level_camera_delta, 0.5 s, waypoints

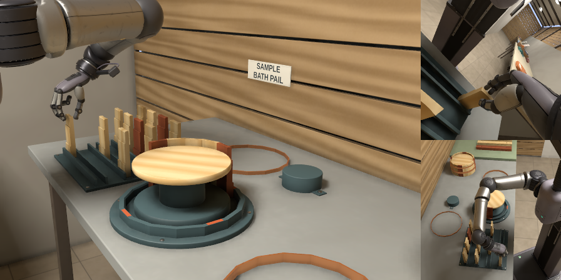R -366 269 1096, -6 100 -4, -84 -7 -54, 20, tips 12 23 104, 20 55 105, 5 55 106, -8 34 55. Base. Camera 380, 0 29 96, 100 0 0

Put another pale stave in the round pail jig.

R499505499501501499480t500508500i500489500m501489500r500500500 B500500500
